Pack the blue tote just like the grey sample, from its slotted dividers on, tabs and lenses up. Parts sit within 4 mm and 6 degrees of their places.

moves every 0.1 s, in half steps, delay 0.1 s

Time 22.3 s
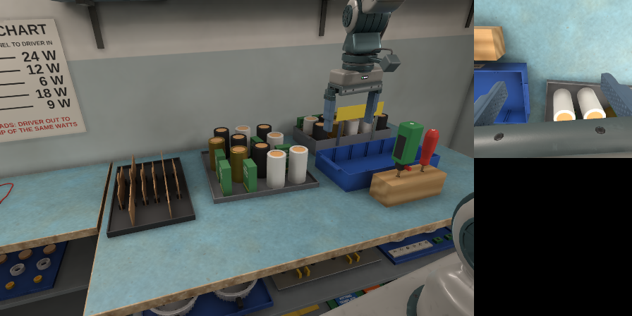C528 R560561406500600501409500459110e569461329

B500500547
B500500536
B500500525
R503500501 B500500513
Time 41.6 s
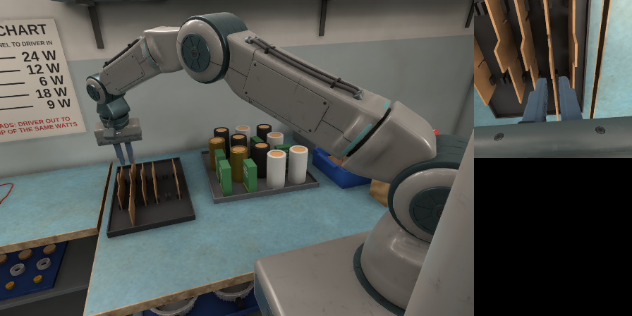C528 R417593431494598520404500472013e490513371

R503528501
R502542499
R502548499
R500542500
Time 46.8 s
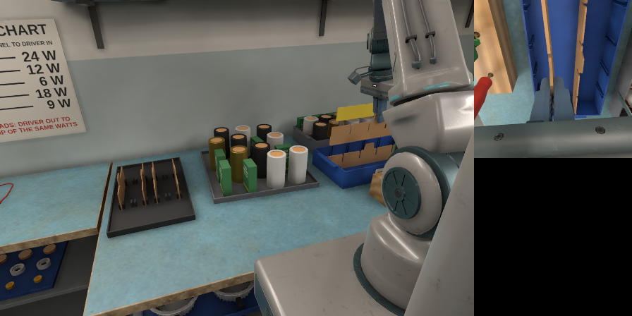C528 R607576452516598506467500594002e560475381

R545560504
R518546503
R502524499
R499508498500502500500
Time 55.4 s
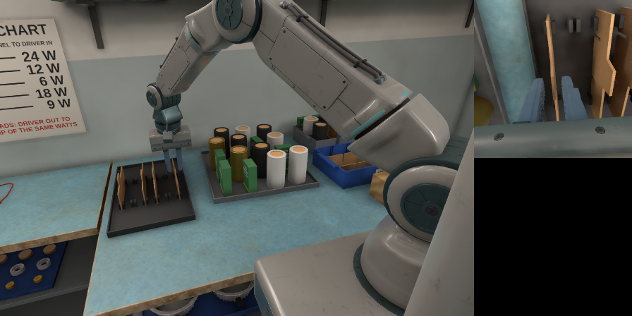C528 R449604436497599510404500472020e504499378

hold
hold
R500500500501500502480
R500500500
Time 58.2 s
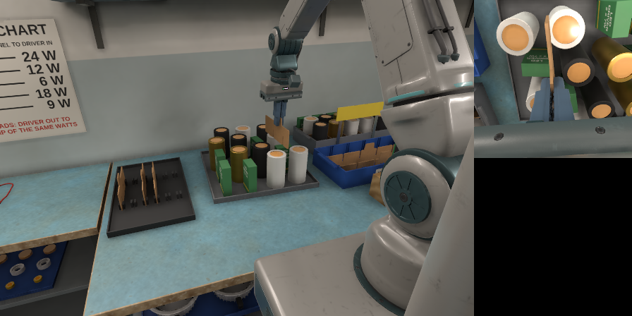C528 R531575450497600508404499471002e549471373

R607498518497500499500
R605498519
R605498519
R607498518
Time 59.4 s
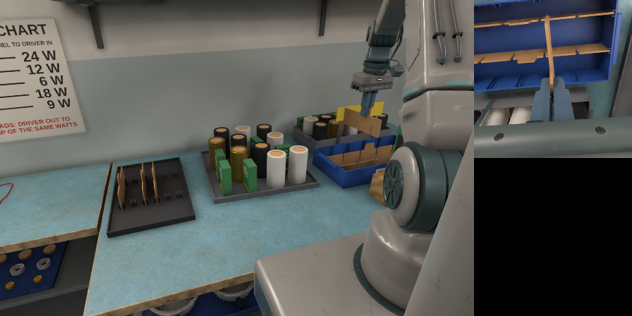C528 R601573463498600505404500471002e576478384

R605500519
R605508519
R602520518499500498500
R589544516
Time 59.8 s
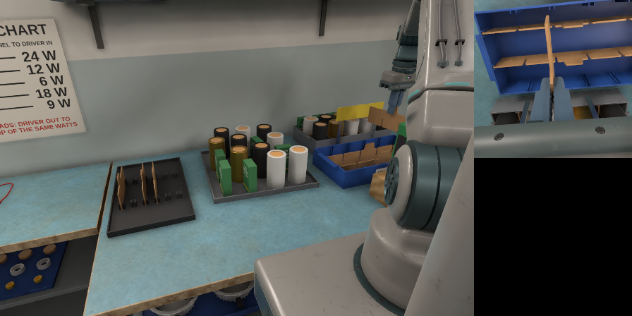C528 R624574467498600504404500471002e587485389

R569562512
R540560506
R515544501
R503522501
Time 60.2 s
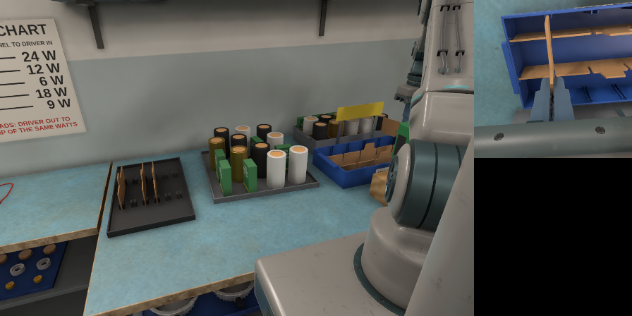C528 R636586469499600504404500470002e596496395

R500506500
R500500500
hold
R500502500
R498508501
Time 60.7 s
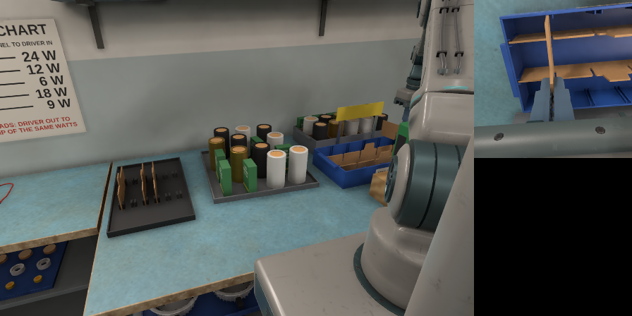C528 R636588469499600504404500470002e597497396

R496514499
R496514499
R500512500
R500510500
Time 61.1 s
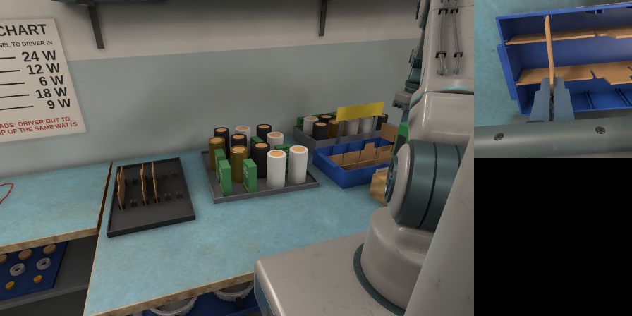C528 R636590469499600504404500470002e597498396

R501510502
R499508503
R499508503
R498508501502500499500
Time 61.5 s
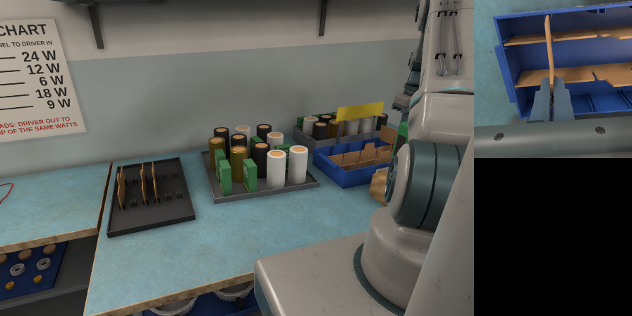C528 R636592469499600504404500470002e597499397

R500510500503500501500
R501508497505500503500
R501508496507500502500
hold
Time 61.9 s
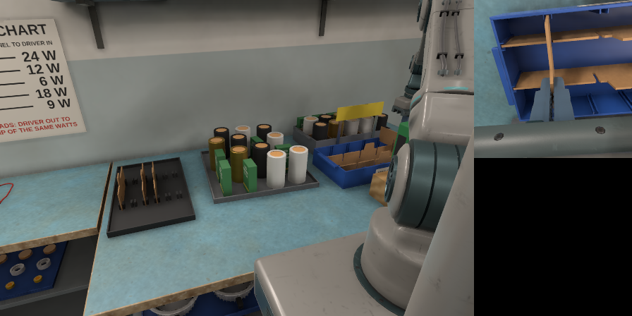C528 R636594469498600507404500471002e598499397

hold
hold
hold
R501512497503500501500
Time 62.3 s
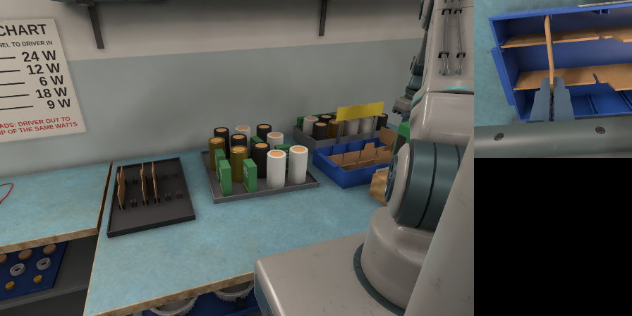C528 R636595469498600508404500470002e598498396

R501524497504500501500
R501534497
R499538498
R500536500
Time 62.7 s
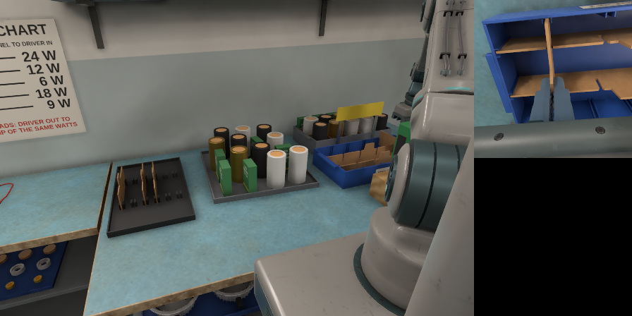C528 R636600469498599510404501470002e599499396

R500530500
R502522499
R500516500
hold
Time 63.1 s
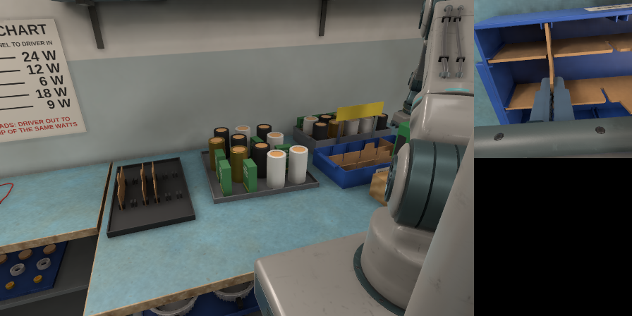C528 R636606469498599510404501470002e600502398

R499504498
hold
hold
R500504500500500500518
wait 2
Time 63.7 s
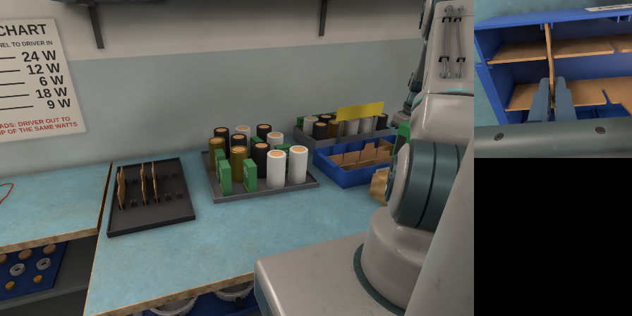C528 R636607469498599511404501471019e601503398

hold
R499486498
R500462500
R498440501
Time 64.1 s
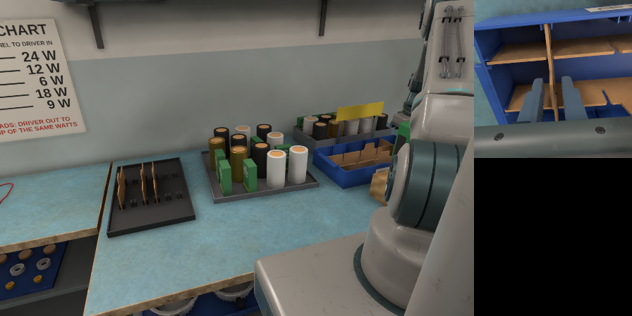C528 R636606469498599511404501470020e601502398

R496430499
R475436495498500501493
R443450491
R414468486
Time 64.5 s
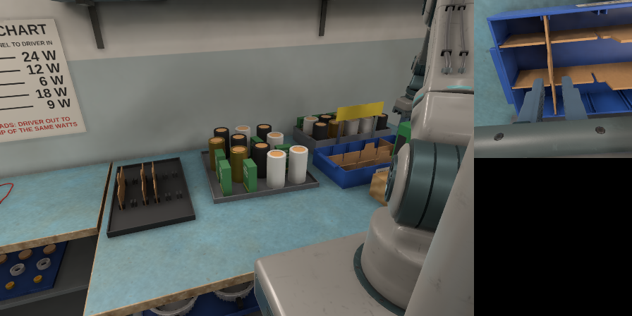C528 R634593468498599510404501471018e597495394

R400484482
R393494480
R390498478498500501500
R390498478496500499500
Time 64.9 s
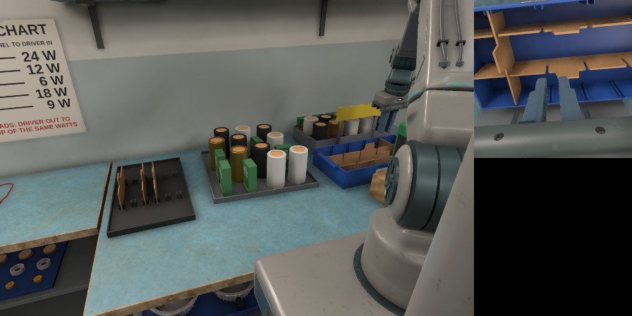C528 R613588464498599510404501471013e586485390

R393498480
R391498480
R391498480498500501500
R393500480
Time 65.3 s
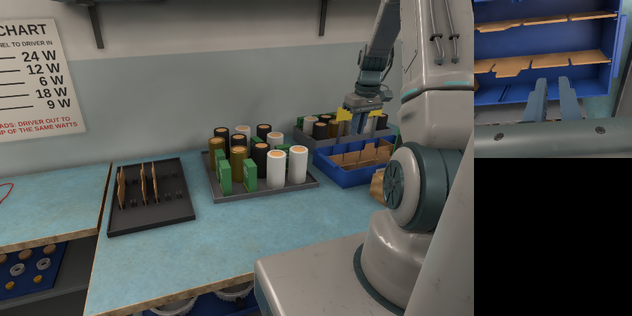C528 R589588460498600509404501471013e574479386

R393500480497500499500
R393500480
R391500480498500501500
R391500480
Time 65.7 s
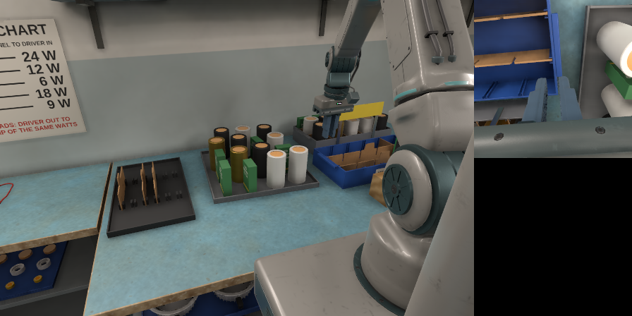C528 R566588455499600508404501471013e563476383

R391498480497500499500
R390498478497500499500
R390500478498500501500
R393500480498500501500
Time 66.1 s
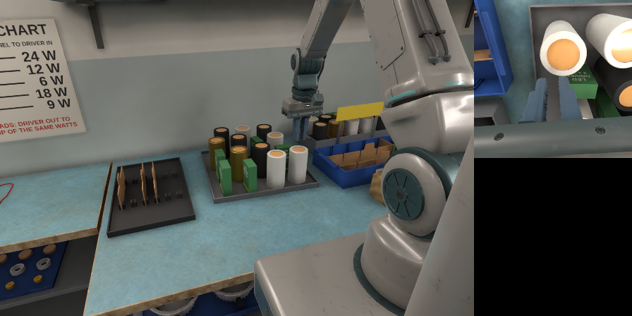C528 R542588451499600506404501471013e552475380

R393500480e445508492
R391500480497500499500
R391500480
R393502480498500501500
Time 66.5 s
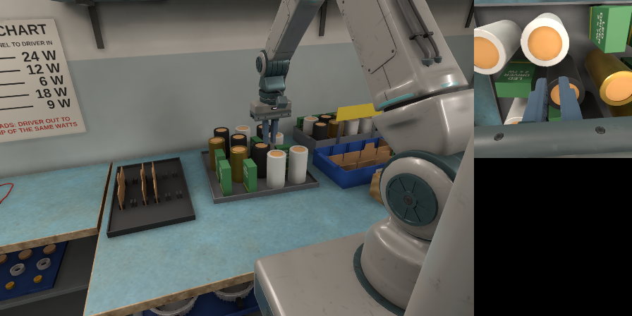C528 R518588446499600505404501471013e540476378

R393500480498500501500
R391500480498500501500
R391500480498500501500
R393500480498500501500
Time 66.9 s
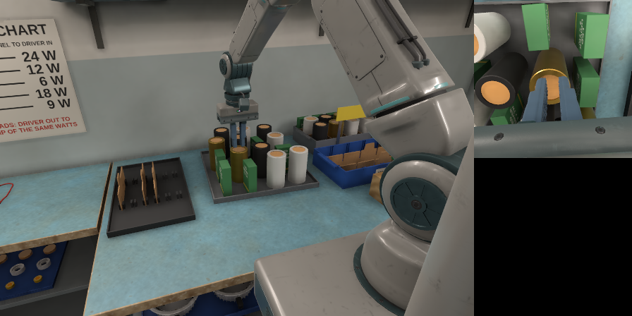C528 R495588442500600503404500471013e529480377

R392500478498500501500
R390502478
R391500480498500501500
R393500480
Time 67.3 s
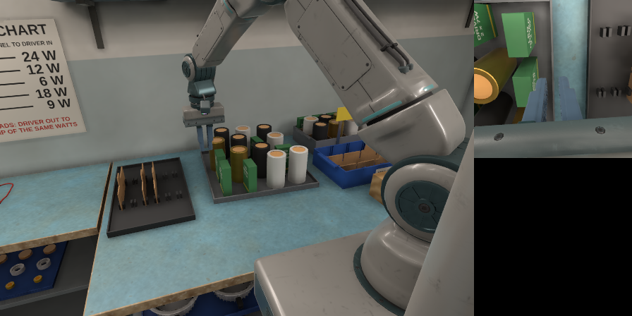C528 R471588438500600502404500471013e518486377

R393502480
R393506480500500500500
R395512481
R415520485498500501500
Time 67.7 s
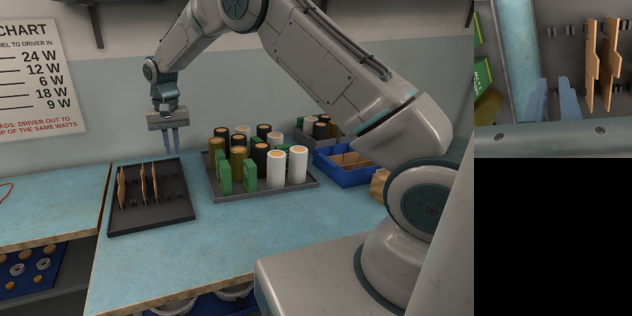C528 R447588433500600501404500472013e505497377

R444524490
R473520496500500500500
R491510497
hold
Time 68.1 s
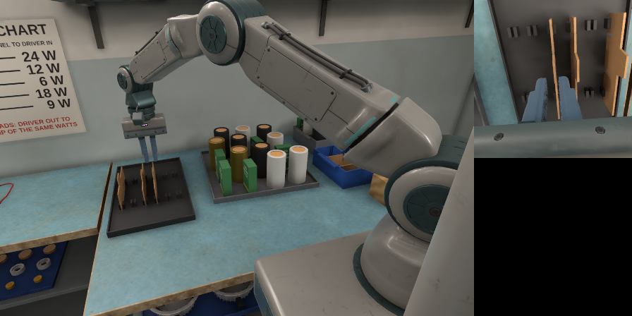C528 R434593431500600500404500472013e497507377

hold
hold
R500514500
R500528500501500502500
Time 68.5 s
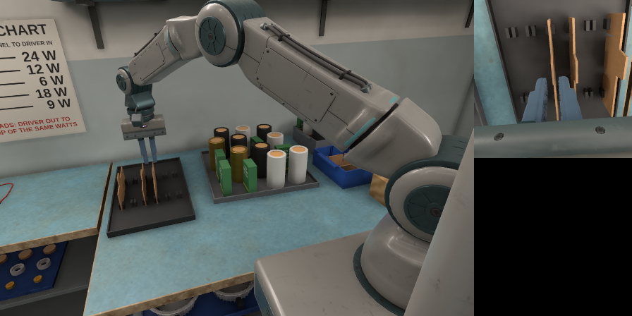C528 R434593431500600500404500472013e497508377

R502542499
R502548499
R502544499
R500532500
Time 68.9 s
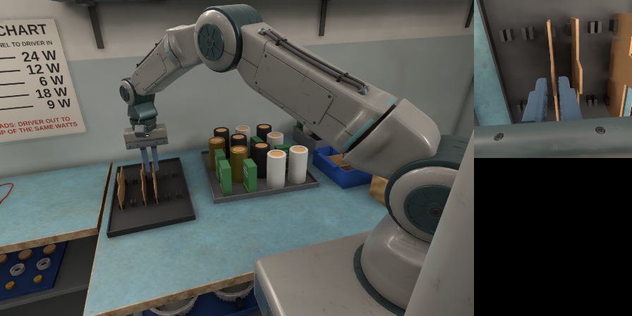C528 R434601431500600500404500472013e496511378

R500518500
hold
R500500500
R500500500500500500487
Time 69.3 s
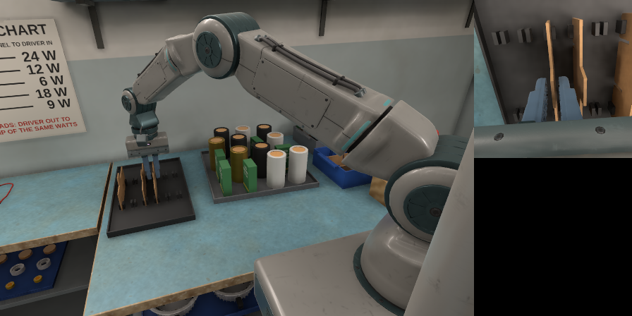C528 R434606431499600500404500472013e495513379

R500500500
hold
hold
R500496500
R500476500
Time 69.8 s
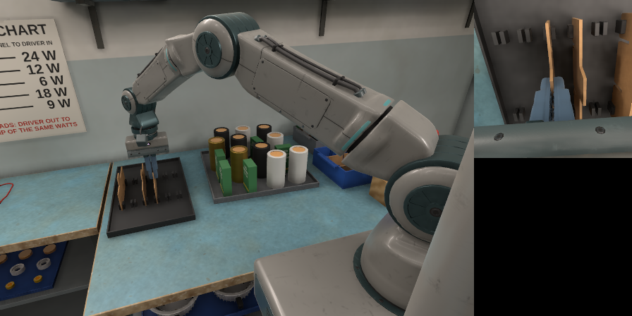C528 R434606431499600500404500472002e495513379

R500450500
R502422499
R506404500
R525402505
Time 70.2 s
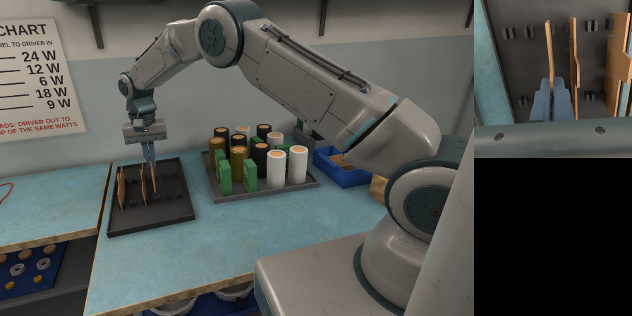C528 R434593431499600500404499472002e497508377

R549414509
R576438515
R594460518
R602480518
